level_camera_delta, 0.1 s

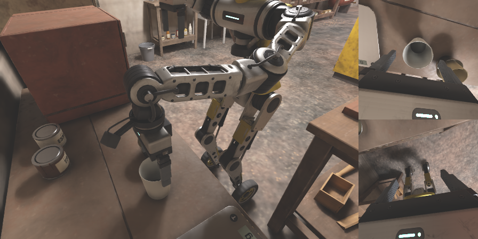R -29 198 790, 0 100 0, -49 0 87, 110. L -71 376 311, 0 100 0, -49 0 87, 110. Camera 484, -2 62 79, 100 3 0

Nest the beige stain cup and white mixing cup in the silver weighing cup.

R500500500 L499517499500500500500
